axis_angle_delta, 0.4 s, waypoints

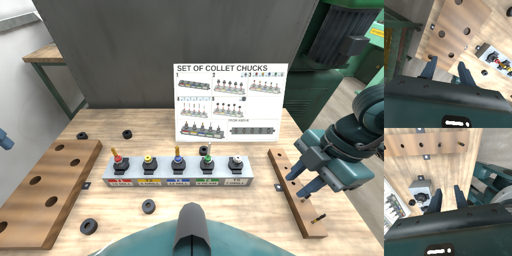R 287 -240 160, -5 18 -98, -98 -19 1, 30. L 338 442 232, 0 0 -100, 30 -95 0, 50. Base. Head 0 44. Camera 111 0 507, 72 0 -69, 0 -100 0

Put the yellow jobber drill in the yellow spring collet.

right position: -4.1 -7.2 -3.4; rotation: 0.67 0.14 0.73 5.4
left position: 0.0 0.0 0.0; rotation: 1.00 0.04 0.09 0.1
base: 0.0 0.0 0.0
